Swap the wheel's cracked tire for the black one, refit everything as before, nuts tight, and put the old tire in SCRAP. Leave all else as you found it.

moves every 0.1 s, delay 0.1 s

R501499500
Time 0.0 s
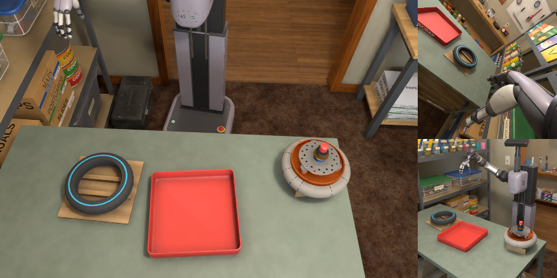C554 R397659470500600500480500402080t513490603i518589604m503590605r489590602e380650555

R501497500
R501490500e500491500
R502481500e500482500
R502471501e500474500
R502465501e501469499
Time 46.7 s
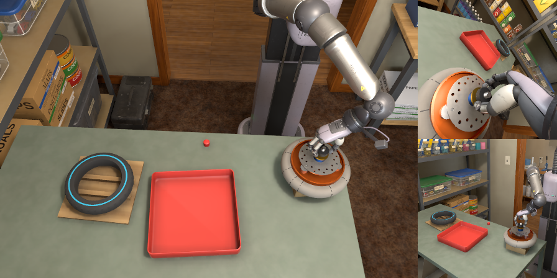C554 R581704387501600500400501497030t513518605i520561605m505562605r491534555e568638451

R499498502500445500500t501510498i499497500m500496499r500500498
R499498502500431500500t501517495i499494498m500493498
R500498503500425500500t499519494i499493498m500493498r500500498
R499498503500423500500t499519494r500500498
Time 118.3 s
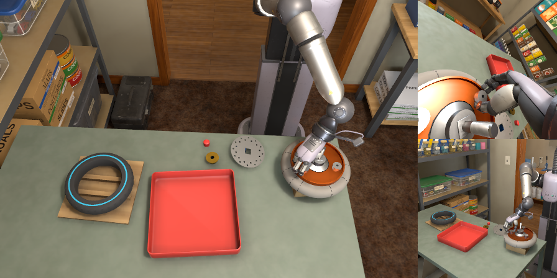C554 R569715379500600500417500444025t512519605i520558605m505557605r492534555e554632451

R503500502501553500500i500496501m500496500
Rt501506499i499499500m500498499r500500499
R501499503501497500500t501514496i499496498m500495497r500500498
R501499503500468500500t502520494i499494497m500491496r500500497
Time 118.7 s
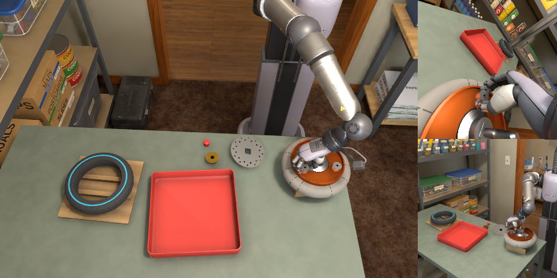C554 R569715379500600500400500495020t513522604i520554606m505555606r492534555e563647447

R500498503500446500500t501512497i499496498m500493497e474450514
R499498503500433500500t499511497r500500498
R500498503500427500500t499512497i499496499r500500498e459455517
R500498503500424500500t498515495m500492497r500500498
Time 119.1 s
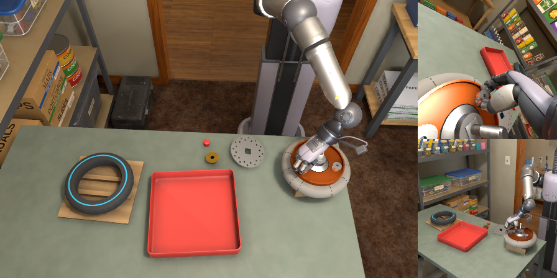C554 R569715379500600500417500444018t515524604i519554604m505555605r492534552e558636450

R500498503500423500500t498517494i500495498r500500498e446477513
R499499503500423500500t498518494i499494498m500492497r500500498
R499499503500427499500t498517494i499494498r500500498
R499499502499435499500m500491496r500500498e428525503
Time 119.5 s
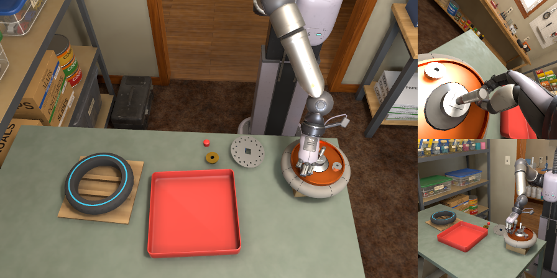C554 R570715379500600501485501401017t515525604i520554604m505555605r492534550e543627454

R499498501499443499500m500490496r500501498
R498498500498448500500
R498498500498450500500
R498498499499448500500
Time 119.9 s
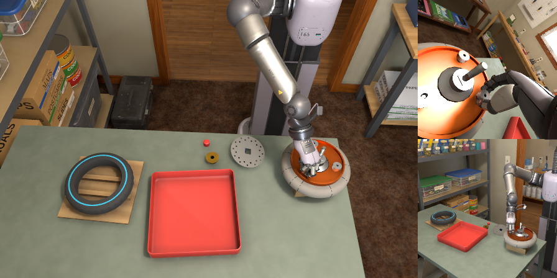C554 R570715380500600501546501411017t513525604i520554604m505556605r492535548e522636454

R498498499499444499500t498513496i499495499r499501499
R498498499499440499500t498516495i499494498
R498498499499436499500
R499499499499436499500t499512496i500495498m499492497
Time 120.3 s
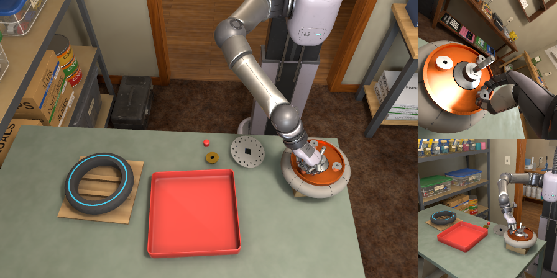C554 R569715380499600501588502453017t513525604i520554605m506555605r491536547e514654453

R500499499500450498500t499504499i500498500m500497499
R500499499500472498500t499499500i499500500m500501500
R500499500500505499500t499497500i499502500m500502500e493502503
R500499500500533501500t498497500i499503500m500503500
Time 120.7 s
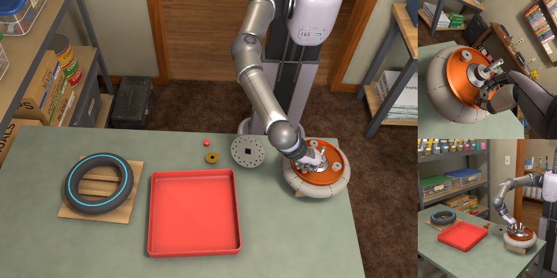C554 R569715379501600500600499500020t515523604i520556605m505557605r491536547e525663447

R500498501500552501500t499498500i500502500
R501498502499559500500
R502498503499560499500e479458518
R504499503499557498500
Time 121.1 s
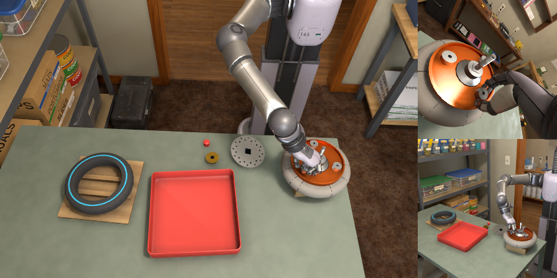C554 R568715379498600500587502450025t514521604i520559605m505559605r491536547e515657452

R504499503499554498500e524438506
R504499502500551498500
R501498502500551499500t500499500r501499504
R499498501500554499500t499498500i500501500
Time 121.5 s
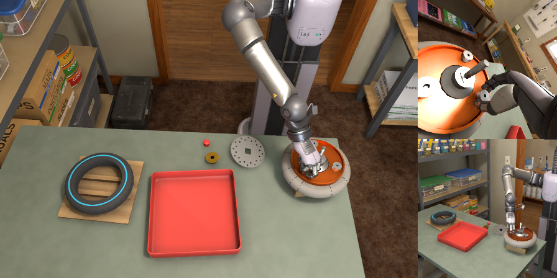C554 R570715380500600501545501411025t513521604i520558605m505559605r491536547e519640454

R497497500499560500500r500499504e582460504
R497497499499566500500r500499505
R498497499498571500500
R500498499498574500500
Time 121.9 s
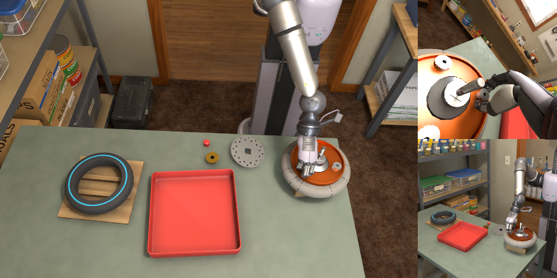C554 R569715380500600501483501402027t513519604i520559605m505559605r492534553e543625455

R501499500499576501500e547527487
R502500501500576500500t500505500i500496500m500495500r500500501
R503500502500574500500t500500501
R503501502500569500500i500496500m500495500
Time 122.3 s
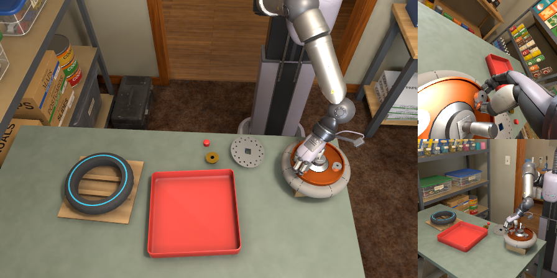C554 R568714379500600499416500446025t512519605i520557605m505557605r492534555e559631453

R503501503501551500500t501502500m500499500
R503501504501531499500t501509498i500498500m500498499
Rt501516496i499495499m500494498r500500498
R502499503500505500500t502518495i499493498m499491497
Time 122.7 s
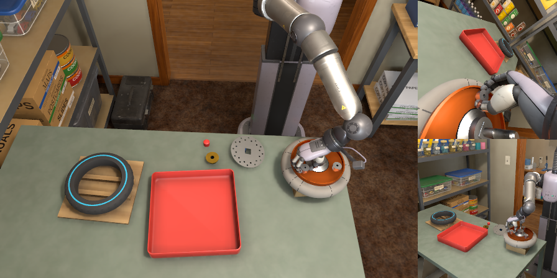C554 R569715379500600500400500496020t513522604i520554605m506555605r492534555e566646448

R501499502t501513496i499495498m499492497r500500497
Rt501513496i499493498m499491497
Rt501515495m500490496r500500498
Rt501517495i499491498r500500498
R501499501500497500500r500500498
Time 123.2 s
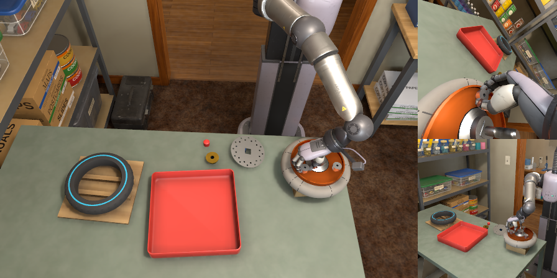C554 R569715379500600500400500499017t513524604i520554605m505554605r492534552e567648447

R500499501500480500500t500515495i499493497r500500498e492477505
R500499501500460500500t500513496i499494498m500492497r500500498
R500498501500442500500t500511497i499495498m500493497r500501498
R500498502500432500500e472446518
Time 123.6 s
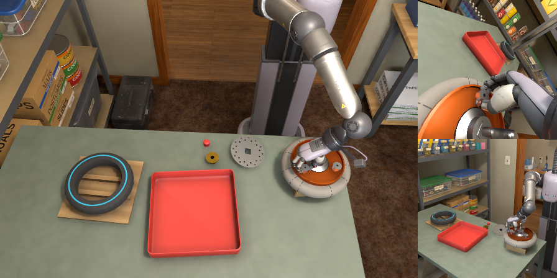C554 R569715379500600500401500483017t513524604i520553605m505554605r492534549e565643449

R500498502500427500500t500514496r500501499
R501499502500425499500t501517495i499494499m499492497r500501499
R500499503500424499500t501519494i499493498e450476512
R500499503500425500500r500501499
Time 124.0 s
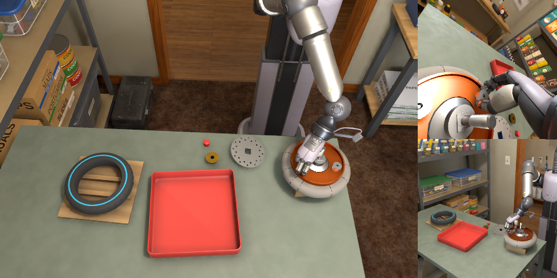C554 R569715379500600500440500420018t513523604i520553605m505554605r492535548e556627454

R501499503500430500500t500518494m500491497e424509502
R500499502500438500500i498492497m500491496
R500499501499445499500
R499499500499449499500
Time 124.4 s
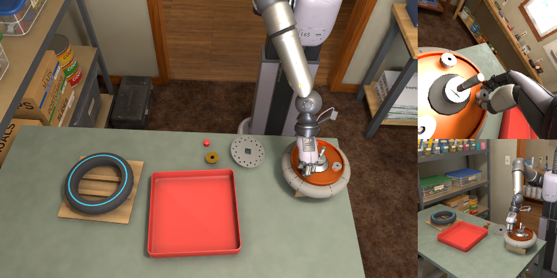C554 R569715380500600501513501401017t513525604i520554605m505555605r492536547e535627455

R499499500499450500500
R498498500499448500500
R498498500499445500500
R498498500499441499500
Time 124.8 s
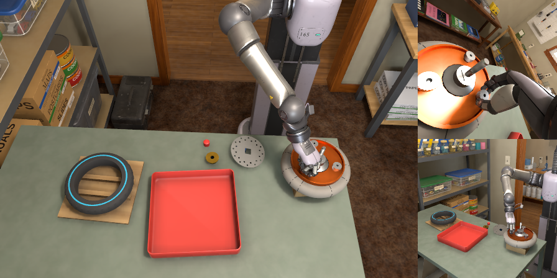C554 R569715380499600501563501423017t512524604i519554604m504554605r492536547e516645454

R498499500500437499500t500515495i499493498m500491497
R499499500500436499500t499512497i499494499m500493498
R500499500499450498500t499504499i500498499m500498499
R501499501499472498500t499499500i500500499m500501500
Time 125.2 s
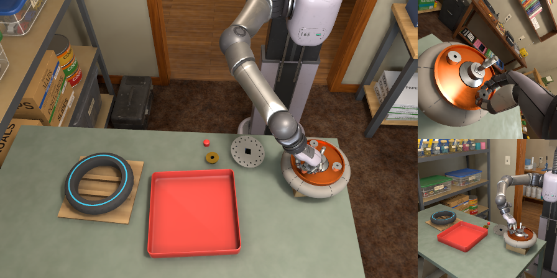C554 R569715379498600501597502477017t514525604i520555605m504555605r492536547e519660449

R501499501499505499500t499498500i500501500m500502500e491501504
R501499501500533501500t499497500i500503500m500503500
R501498502500552501500
R501498503500560500500
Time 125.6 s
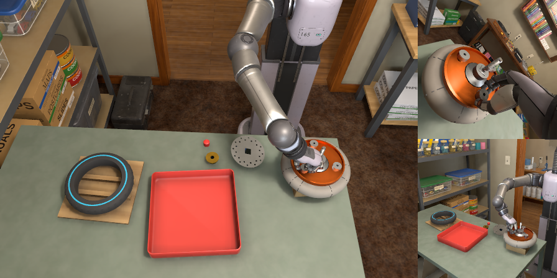C554 R569715379500600500599500487022t513522604i520557605m504557605r492536547e521662448

R502498503499561499500e482454518
R504499503499558498500t500499500
R504499502499554498500e528435507
R503499502499552498500m500501500r500500501e553430504
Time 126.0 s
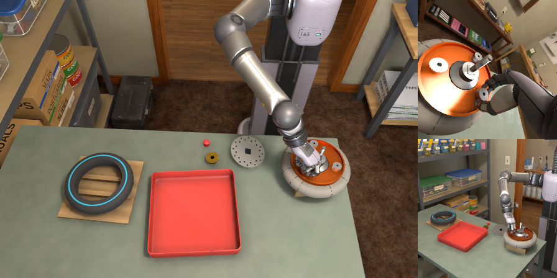C554 R569715379498600500572501430025t513520604i520558605m504558605r492536547e514649454

R501498501500551499500t500499500r500499504
R498498501500554499500r500499504
R497497500500560500500i500501501m501501500r500499504
R497497499499566500500r500499504
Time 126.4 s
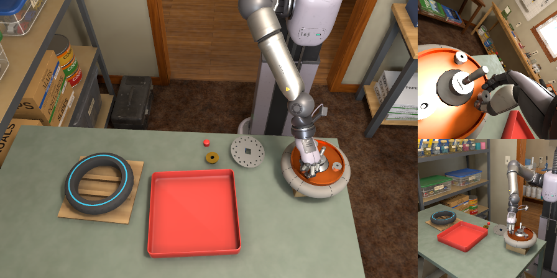C554 R570715380500600501524501403026t513520604i520558605m505559605r492535550e533628455

R498497499498572500500
R500497499498575501500e556516494
R501499500499577501500r500500502
R503500501500576500500t500505500i500494500m500495500e529543481
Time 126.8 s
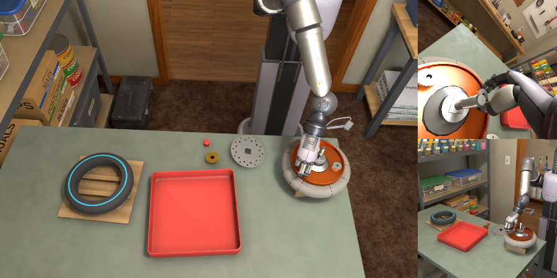C554 R569714379500600500452500412028t513519604i520560606m505560605r492534554e557625456

R503501502500574500500e518555477
R503501503500567500500t500499500i500494500m500495500
R501500504501549500500t500501499i500498499m500499499
R501500504501524500500t501509498i499496498m500496498r500500499
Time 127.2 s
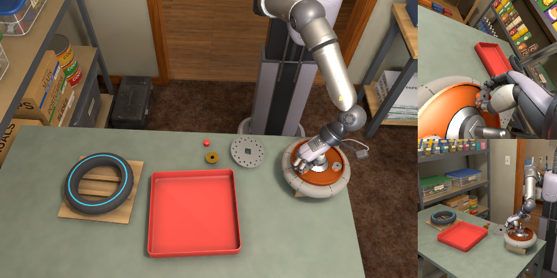C554 R569714379500600499404500474021t513522604i520554606m506557606r492534555e565640450

R501499503500490500500t501517495i499493497m499492496r500500497
R500499503500461500500t501518495i498491497m499491497e486461511
R500498503500441500500i498490497m499490497
R500498504500430500500m500491497r500500498
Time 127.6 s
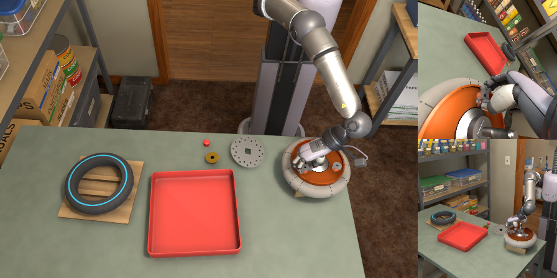C554 R569715379500600500402500481017t514525604i520553605m505556605r492534553e565642449

R500498504500424500500r500500498
R500498504500422500500t499517494r500500498
R500498504501423500500
R500499504501425500500i499492498m500493497r500500498e437491505
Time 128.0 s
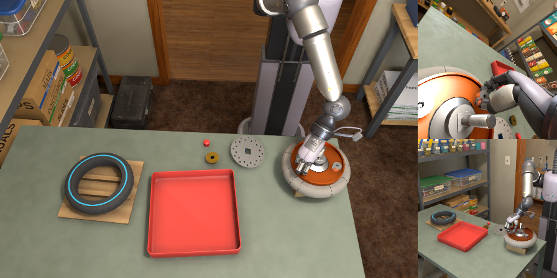C554 R569715379500600500442500419016t515524604i519552605m505554605r492534551e557627454

R500499504500431500500e424508500
R500499503499438500500e415526498
R500499503499444499500t498516495i499491497r500501498
R499499502499447499500
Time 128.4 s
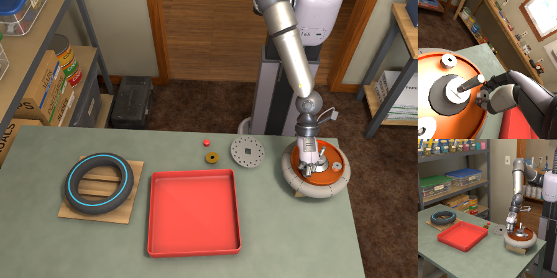C554 R570715380500600502513502401016t514525604i520553605m505555605r492534549e536627455

R498498501499448499500
R497498500498446499500
R498498500498443499500
R498498499498440499500
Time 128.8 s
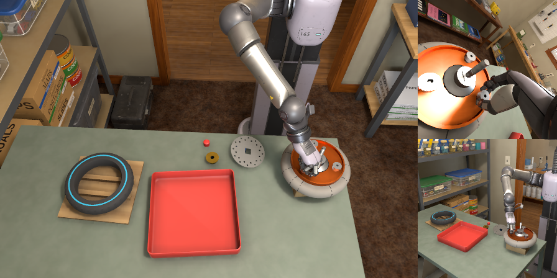C554 R570715380499600502564502423016t512525604i520552605m505555605r492535547e516645454

R498498499498435499500
R499498499498436498500t500512496i499495498m500494498r500501500
R500498499498451497500t499503499i500498499m500498499r500501500
R500498499498474498500t499499500i499500500m500501500r500499500
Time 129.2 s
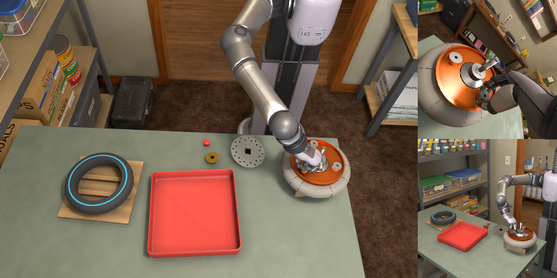C554 R569715380498600502597502478017t513525604i520553605m505555605r492536547e520660449

R500498499498508499500t499498500i500501500m500502500r500499500e488499505
R500498500499537500500t499497500i500503500m500504500
R500498500499555500500
R501498502499561500500t499498500m500501500
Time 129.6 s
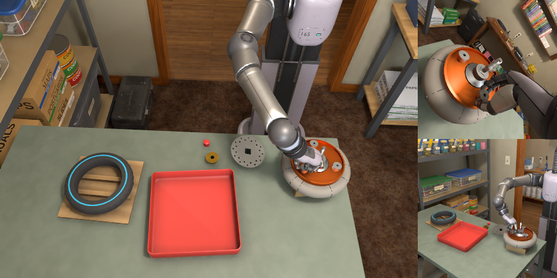C554 R569715379499600501599501485022t513522604i521556605m505558605r492535547e521661449

R503498502499560499500e486453517
R504498503499557498500
R504499502499554498500i499499500e534434506
R503498502499552498500i499501500r500500501
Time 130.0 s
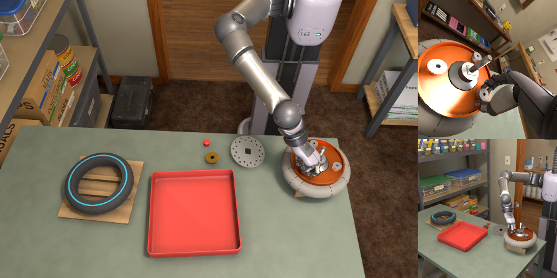C554 R569715379498600501570502428025t513520604i521557605m505559605r492535547e514648454

R500498501500551499500i500502500r500499504
R498497501500555500500t500499500i500502500r500498505
R496497500499561500500i500502500m500501500r500499505
R497497499498568500500r500500504e586486506
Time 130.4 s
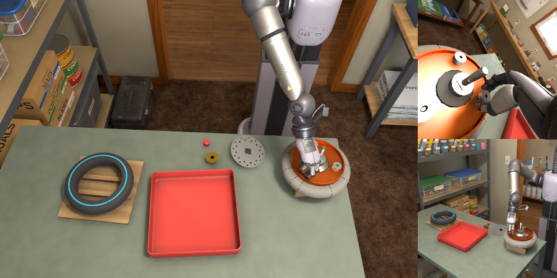C554 R570715380500600502521502402026t513520604i520558605m505559605r492534550e535627455

R498497499498573501500
R500498499498575501500
R502500500499576500500r500500501e534534485
R503500501500575500500t500504500i500496500m500496500r500500501e520546479
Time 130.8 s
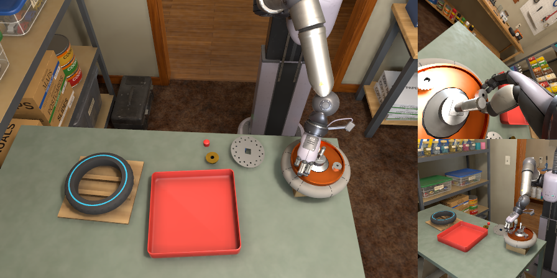C554 R569714379500600500449500414028t513519604i520560605m505560605r492534554e559625456

R502500502500574500500
R501500503501564500500i500496500m500496500
R501500504501545500500t500498500i500496500m500496500
R502500504501525500500t501503500i500499500m500499500
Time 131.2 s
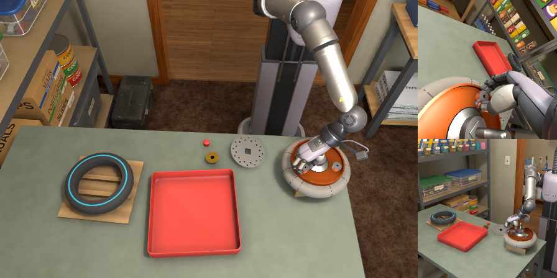C554 R569714379500600499403500477022t512522604i520556605m505556605r492534555e566640450

R502499503500511500500t501510498i499497499m500496498r500500498
Rt502517496i499494498m500493497
R501499502t501517494i499491497m500492496r500500497
Rt501517495i498489497m500490497
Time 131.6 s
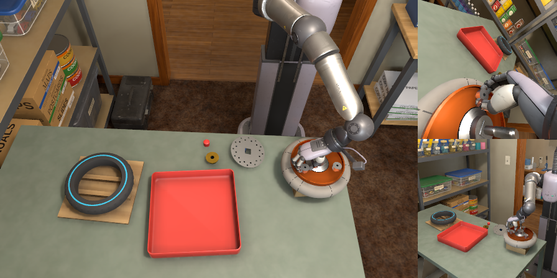C554 R570715379500600500400500499018t513525604i520555605m505556605r492534554e568648448

Rr500500498
Ri498489497r500500498
R500499502500492500500t501516494r500500498
R500499501500473500500
R500499501500452500500t501517494r500500498e485451514
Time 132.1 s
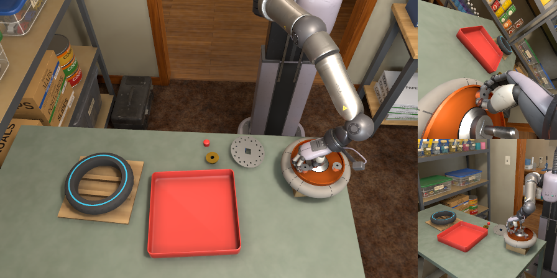C554 R569715379500600500400500498017t513525604i520555605m505555605r492534550e568647448

R500498502500437500500t501514496i499491498m500492497
R500499502500428500500t500512497i499494498m500494498r500501498
R501499502500425500500t501515496i499493498e464456518
R501499503501424500500t501517494m500493497
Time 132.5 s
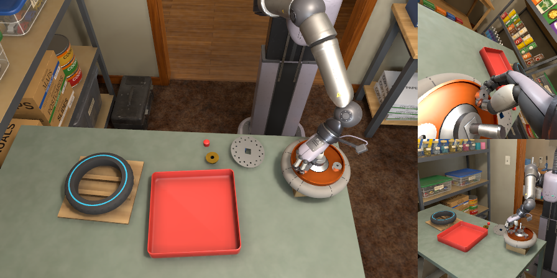C554 R569715379500600500417500444017t513524604i520553605m505554605r492534548e563632453

R501499503501426500500t501520493i499492497m500493497r500501499
R501499503501428499500
R501500502500434499500t501518494i498491497m499492497e420514499
R501500502499441499500m499490496
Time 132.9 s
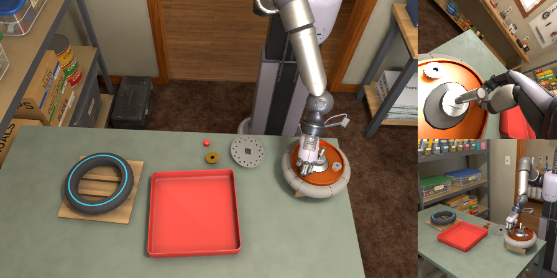C554 R569715380500600501484501401017t513525604i521554605m505555605r492535547e548624456

R501499501499446499500
R500499500499449500500
R499499500499449500500
R499499500499447499500
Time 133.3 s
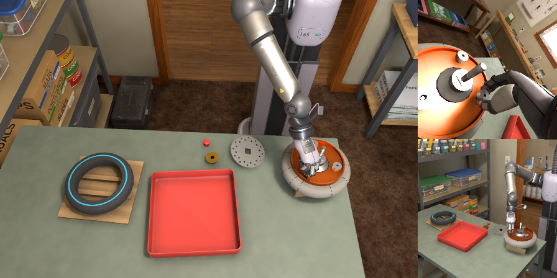C554 R569715380500600501545501411017t512525604i520554605m504555605r492536547e522636455

R499499500500444499500
R499499500500440499500
R499499500501436499500m501492497
R500499501501440498500t500511497i499495499m500496499
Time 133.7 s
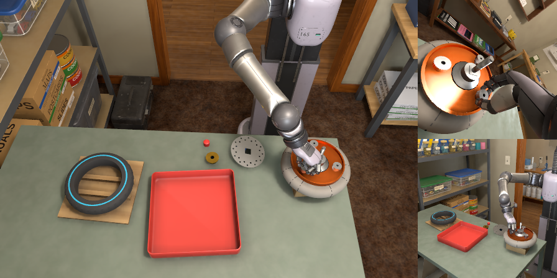C554 R569714379498600500587502450017t514524604i520554605m504554605r492536547e514654452

R501499501501456497500t499502500i500499500m500499500
R501499502501482498500t498499500i500501500m499501500
R501499502501516499500t498497500i500502500m500503500e483497507
R500500502501542500500t498497500i500503500m500504500
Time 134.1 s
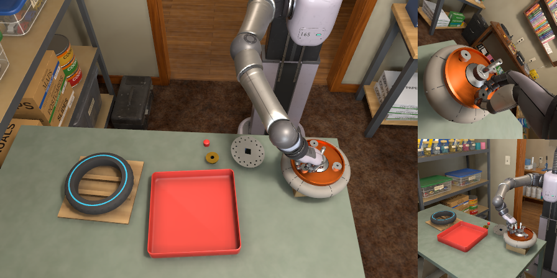C554 R569714379500600499600500500019t515523605i520555606m504554605r492536547e525662447

R500499502500557500500
R501498503499562499500t500498500
R503499503499560498500i499500499e489452516
R505499503499556498500
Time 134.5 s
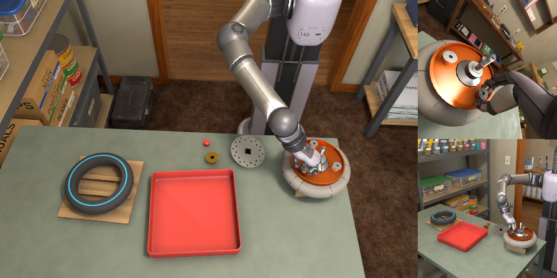C554 R568715379498600500587502451026t513520605i521559606m504558605r492536547e515655452

R504499502500553498500e538434505
R503499502500552498500r500499502e563430504
R500499501500552499500i500501501m501501500r500499504
R498498501499557499500t499500500r500499504
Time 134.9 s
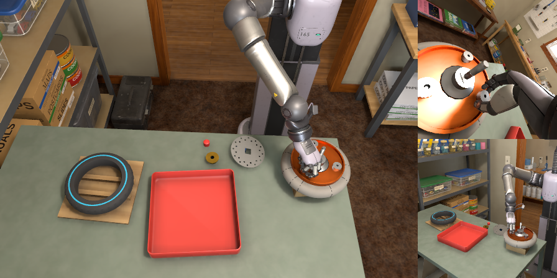C554 R570715380499600501545501411026t513519605i520558605m504558605r492535547e523636454

R496497499499563500500r500499505e593470507
R497496498498569500500e580489505
R498497499498574501500e563508499
R500498499498576501500r500500501
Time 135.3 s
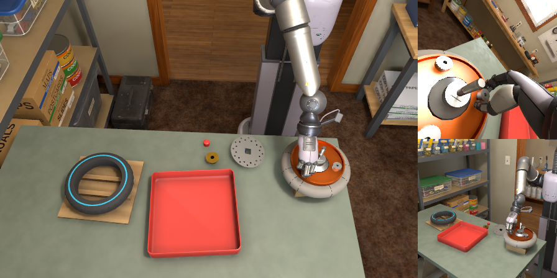C554 R569715380500600501483501401027t513519605i520559606m505560605r492534553e551623456

R502500501499577500500t500502500i500497500m500498500r500500502e535536484
R504500502500575500500t500505500i500494500m500495500e520548478
R503500502500573499500t500501500i500494500m500495500e512559475
R501501503501560500500t500501500i500498500m500497500
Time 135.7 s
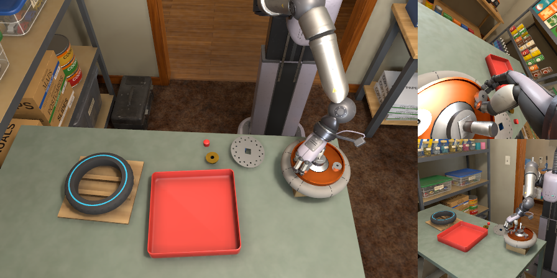C554 R569714379500600499416500446024t512520605i520557606m505558605r492534555e564632453

R500501504501541500500t501507498i500496498m500496498r500500499
R501500504501511500500t502515496i499493498m500493497r500500497
R501499503500478500500t502520494i499491497m499491496
R500498503500452500500t501517494e483452514
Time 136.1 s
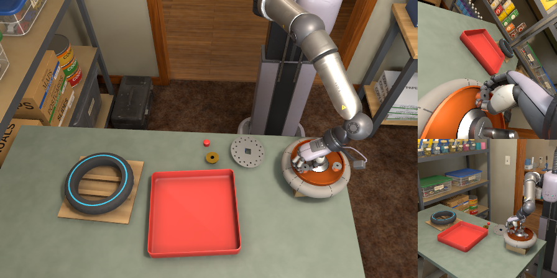C554 R569715379500600500400500495018t513524604i520553605m505556605r492534554e566646448

R500498503500435500500t500517494i498490496m500490496r500500498
R500498503500427500500i498490497r500500498e467450519
R500498504500423500500t499518494r500500498
R500498504500423500500i499492498m500492497r500500498
